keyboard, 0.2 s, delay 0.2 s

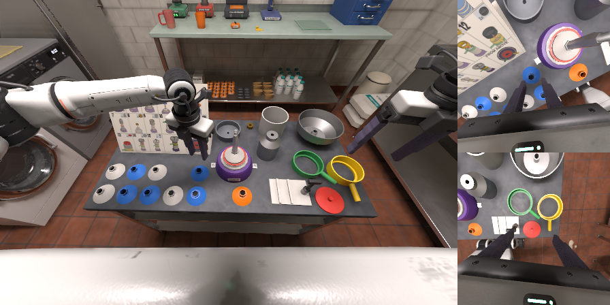R 399 339 244, 0 100 0, 98 0 -20, 104. L -108 448 315, 0 100 0, 91 0 -41, 42. Base. Camera 588, 0 81 58, 100 0 0

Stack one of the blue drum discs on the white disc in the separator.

L> a3 f25 s1
